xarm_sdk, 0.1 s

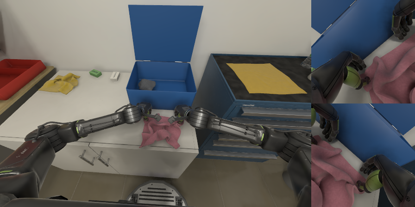R 487 -105 20, 13 7 -99, 97 17 14, 29, tips 15 23 124, 21 67 125, 4 68 125, -12 68 122, -27 70 109. L 496 67 19, 13 -7 -99, -98 17 -14, 28, tips 16 -24 124, 21 -67 126, 4 -68 126, -13 -69 121, -27 -70 110. Base. Head 3 49. Camera 100 4 582, 66 3 -75, 5 -100 0
right.set_servo_cartesian([487.1, -104.8, 19.6, 172.0, -2.8, 100.6])
right.set_gripper_position(258)
right.move_thumb(14.8, 23.4, 124.2)
right.move_index(21.0, 67.4, 125.2)
right.move_middle(4.2, 67.6, 125.4)
right.move_ring(-12.1, 68.1, 122.0)
right.move_little(-27.0, 69.9, 109.2)
left.set_servo_cartesian([496.3, 67.2, 19.1, -172.0, -2.4, -100.4])
left.set_gripper_position(250)
left.move_thumb(15.6, -24.2, 123.9)
left.move_index(20.7, -67.2, 125.5)
left.move_middle(4.3, -67.6, 125.6)
left.move_ring(-12.6, -68.6, 121.4)
left.move_little(-27.4, -70.0, 109.5)
base.move(0.0, 0.0, 0.0)
head.move(2.8, 48.7)

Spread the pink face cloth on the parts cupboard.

right.set_servo_cartesian([485.6, -108.5, 16.3, 176.2, -2.3, 99.7])
right.set_gripper_position(356)
right.move_thumb(13.3, 13.8, 124.9)
right.move_index(21.0, 69.3, 125.2)
right.move_middle(4.3, 69.7, 125.3)
right.move_ring(-12.1, 69.9, 122.0)
right.move_little(-27.0, 72.6, 109.2)
left.set_servo_cartesian([494.2, 71.3, 15.9, -175.9, -2.2, -99.3])
left.set_gripper_position(344)
left.move_thumb(14.7, -15.9, 124.7)
left.move_index(20.7, -69.0, 125.5)
left.move_middle(4.3, -69.4, 125.6)
left.move_ring(-12.6, -70.4, 121.4)
left.move_little(-27.6, -71.9, 109.5)
base.move(-0.1, 0.2, 0.0)
head.move(2.7, 48.7)
